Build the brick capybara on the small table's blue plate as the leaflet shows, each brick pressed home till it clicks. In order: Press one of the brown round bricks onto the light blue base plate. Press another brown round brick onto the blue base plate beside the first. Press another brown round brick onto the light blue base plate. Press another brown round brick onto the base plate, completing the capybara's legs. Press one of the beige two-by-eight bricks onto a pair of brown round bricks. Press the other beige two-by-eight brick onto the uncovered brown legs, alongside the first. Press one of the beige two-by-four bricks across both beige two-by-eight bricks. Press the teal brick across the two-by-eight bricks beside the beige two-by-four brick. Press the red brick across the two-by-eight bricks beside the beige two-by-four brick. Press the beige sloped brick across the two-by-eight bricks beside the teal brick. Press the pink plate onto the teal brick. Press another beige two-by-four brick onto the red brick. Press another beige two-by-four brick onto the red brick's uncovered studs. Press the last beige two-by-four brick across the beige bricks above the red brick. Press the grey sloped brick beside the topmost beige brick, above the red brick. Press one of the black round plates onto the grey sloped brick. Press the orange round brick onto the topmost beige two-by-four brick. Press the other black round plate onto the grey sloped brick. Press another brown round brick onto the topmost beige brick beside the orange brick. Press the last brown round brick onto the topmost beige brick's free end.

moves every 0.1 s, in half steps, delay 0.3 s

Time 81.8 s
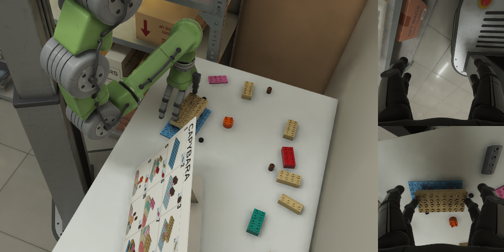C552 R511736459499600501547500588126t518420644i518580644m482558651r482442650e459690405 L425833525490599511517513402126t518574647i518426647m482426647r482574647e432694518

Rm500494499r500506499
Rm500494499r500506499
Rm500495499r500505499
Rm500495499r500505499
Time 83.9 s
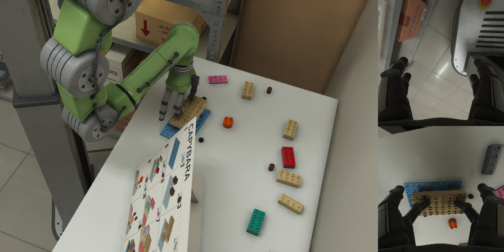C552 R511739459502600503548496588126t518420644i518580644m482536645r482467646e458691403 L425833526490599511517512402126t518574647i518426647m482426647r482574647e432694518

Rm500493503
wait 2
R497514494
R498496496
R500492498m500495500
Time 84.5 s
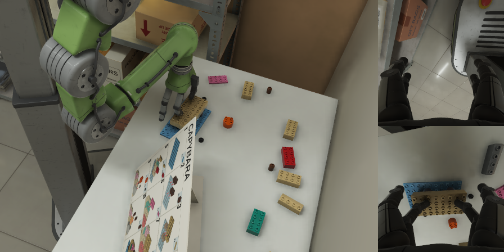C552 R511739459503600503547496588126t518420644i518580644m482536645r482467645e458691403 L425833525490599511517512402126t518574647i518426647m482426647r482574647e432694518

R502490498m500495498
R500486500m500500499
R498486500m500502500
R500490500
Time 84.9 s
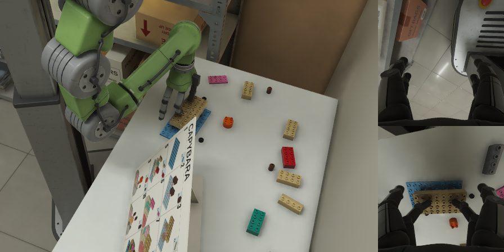C552 R511737459499600501548499588126t518420644i518580644m482531647r482470646e459691404 L425833525490599511517513402126t518574647i518426647m482426647r482574647e432694518

Rm500502500
hold
hold
R500500500
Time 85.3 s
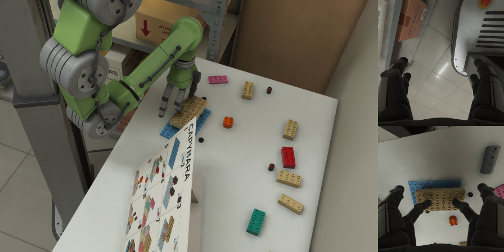C552 R511734459499600501548500588126t518420644i518580644m482532647r482470646e460690405 L425833525490599511517513402126t518574647i518426647m482426647r482574647e432694518

hold
hold
Rm500492500r500505501
hold
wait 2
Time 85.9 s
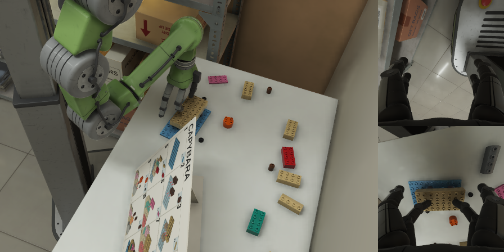C552 R511734459498600501548500588126t518420644i518580644m482532647r482471646e460690406 L425832525490599511517513402126t518574647i518426647m482426647r482574647e432694518

hold
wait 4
R505504494500498500500
R509510491
R507510493
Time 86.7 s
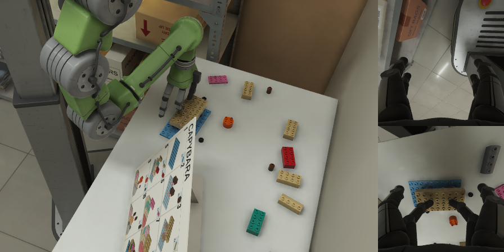C552 R511735459498600501548500588126t518420643i518580644m482525647r482475647e460690405 L425833525490599511517513402126t518574647i518426647m482426647r482574647e432694518

R502510496
R500512500
R500514500
R498514498
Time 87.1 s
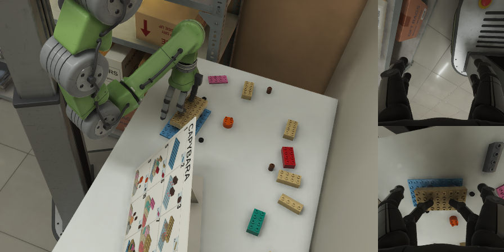C552 R512736458498600501547500588126t518420643i518580644m482525647r482475647e459690406 L425833525490599511517513402126t518574647i518426647m482426647r482574647e432694518

R496518496
R496524496r500500502
R497528494
R497528494m500499502r500503502
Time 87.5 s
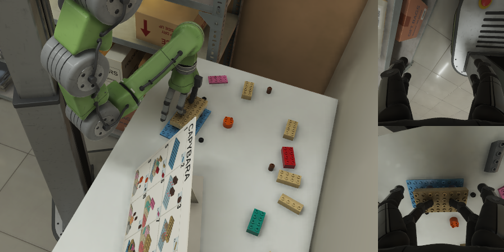C552 R512738458499600501547500588126t518420643i518580644m482525646r482475646e459690405 L425832525490599511517513402126t518574647i518426647m482426647r482574647e432694518

Rm500498502r500506502
Rm500495502r500507502
Rm500493502
R498526496t500515503i500497502m500504501r500495501
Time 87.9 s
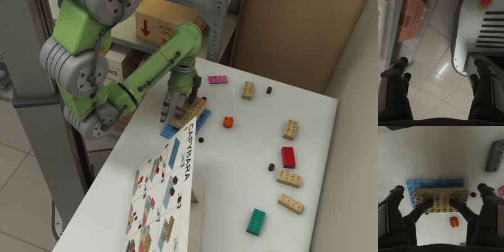C552 R512738458501600501547499588126t518420643i518580644m482525645r482475645e458690405 L425832525491599511517512402126t518574647i518426647m482426647r482574647e432694518

R500512496t500523503i500491503
R500494498t500525502i500487503
R502476500t500520500i500488502
R506460503502496502500t500516500i500490500
R515452508502480502500t500513500i500489500
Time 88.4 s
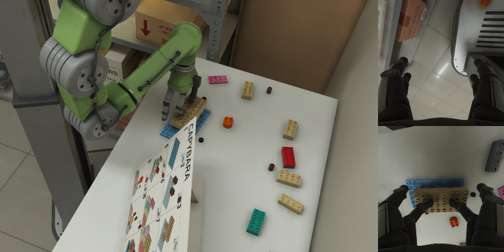C552 R512738458500600500547500588126t518433646i518577645m482525646r482475645e459691405 L425833525490599511517512402126t518574647i518426647m482426647r482574647e432694518

R531454513502464502500t500511500i500489500
R548468521500452504500t500511500i500488500e542474543
R561484527500444504500t500512500i500488500e551474548 Le500500500
R567496527502442504500t500505500i500489500e555480546
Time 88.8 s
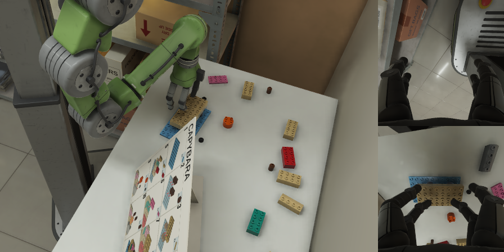C552 R514731458498600501541500591089t518456647i518562647m482529647r482471646e461689408 L425833525490599511517513402126t518574647i518426647m482426647r482574647e432694518

R565502527502442504500t500505500i500488500
R563504527500442502500t500502500i500488500
R563504529500442502500i500488500
R563504529500442502500i500489500
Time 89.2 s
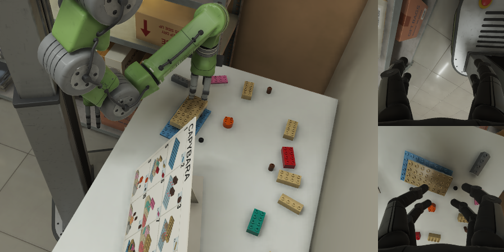C552 R526726464495600500502500600063t518469647i518548647m482529647r482471646e472684417 L425833526490599511517513402126t518574647i518426647m482426647r482574647e432694518

R563504527500442502500t500504499i500497499m500495499r500505499
R563506527498440502500t500501500i500498500m500501500r500500501
R561506529498442502500i500498500m500499500r500501500
R561508529498442502500t500498500i500497500m500503500r500498500
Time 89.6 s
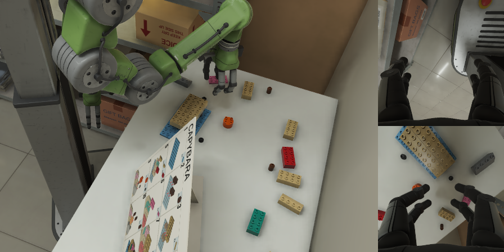C552 R540727470492600497459500591047t518471647i518534647m482529647r482471646e485681427 L425832526490599511517513402126t518574647i518426647m482426647r482574647e432694518

R561510527498442500500t500499500i500497500r500499500
R559514527498442500500
R554518524498446500500
R536522516500456500500
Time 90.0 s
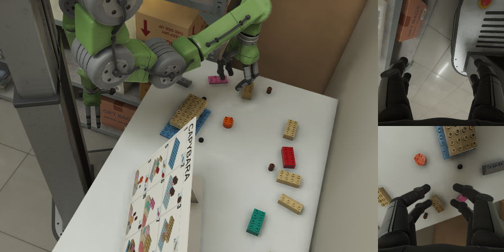C552 R554729476492599491424500565043t518472646i518531647m482528647r482472646e498676437 L425833526490599511517513402126t518574647i518426647m482426647r482574647e432694518

R517524508500470498500
R504516502500486498500
hold
hold
